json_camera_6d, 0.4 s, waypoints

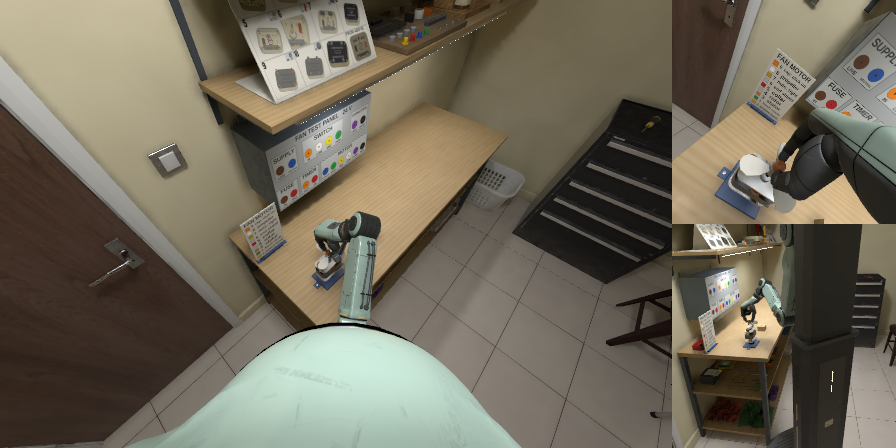R -28 93 907, 0 62 79, -73 -54 42, 8, tips 20 37 148, 21 74 150, 8 53 80, -13 50 72. Base. Head 5 52. Camera 956, 0 -62 -79
{"arm": {"position": [-0.028, 0.093, 0.907], "rotation": [-0.680, 0.577, -0.453, -0.733, -0.537, 0.418], "gripper": 0.008, "thumb": [0.020, 0.037, 0.148], "index": [0.021, 0.074, 0.150], "middle": [0.008, 0.053, 0.080], "ring": [-0.013, 0.050, 0.072]}, "base": [0.000, 0.000, 0.000], "head": [0.087, 0.908]}

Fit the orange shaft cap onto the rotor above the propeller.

{"arm": {"position": [-0.027, 0.080, 0.889], "rotation": [-0.680, 0.577, -0.453, -0.733, -0.537, 0.418], "gripper": 0.030, "thumb": [0.020, 0.020, 0.148], "index": [0.019, 0.092, 0.150], "middle": [0.008, 0.050, 0.086], "ring": [-0.013, 0.049, 0.078]}, "base": [0.000, 0.000, 0.000], "head": [0.089, 0.908]}
